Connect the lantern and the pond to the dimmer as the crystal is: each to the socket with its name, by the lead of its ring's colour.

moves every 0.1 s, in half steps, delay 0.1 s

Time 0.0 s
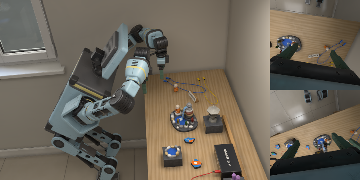C537 R489776626500600499511501599110e460746559 L516792679501600500511500599110e481753747

hold
R500496500 L500496500
R498486500e515510503 L500486500e510510500
R498474500e522510506 L500474500e514512497
R500464500e520500508 L500464502500500498500e513502495
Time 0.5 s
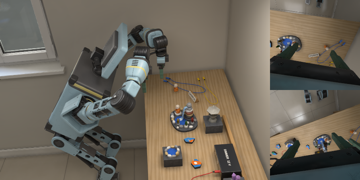C537 R488773626500600499511501599110e461747559 L516789679501600500511500599110e482754747

R500456500500500498500e514490509 L500454500e509492494
R498448500e511480512 L500446500e506484491
R500454500e504474509 L500454500e504480491
R500462500e499468504 L500462500e503478493
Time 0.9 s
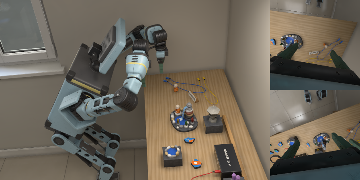C537 R488763626501600500511500599110e464745561 L516779679502600500511500599110e484752746

R500462500e496464503 L500462500e501476496
R500458500e494458503 L500458500e501472494
R500456500e493456503 L498454500e499468494
R498460500e492458502 L500458500500500498500e499470494
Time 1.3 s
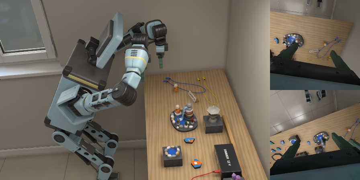C537 R488754626501600499511501599110e464737562 L515770679501600500511500599110e485747744

R498458500e493458503 L500458500e499470494
R500456500e493456503 L500456500e497468494
R500456500500500498500e492456502 L498456500e495466493
R500452500e491452504 L500452500e494464491
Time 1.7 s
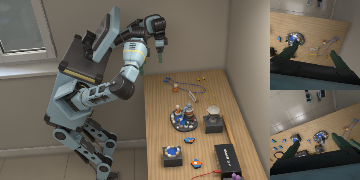C537 R488745626501600499511501599110e462727563 L515761679502600500511500599110e484740743

R498454500e489452504 L500452500e492462491
R500456500e489454504 L500456500e492464491
R500458500e489458504 L500460500e490464492
R502462500e487460507 L502464500e486462492
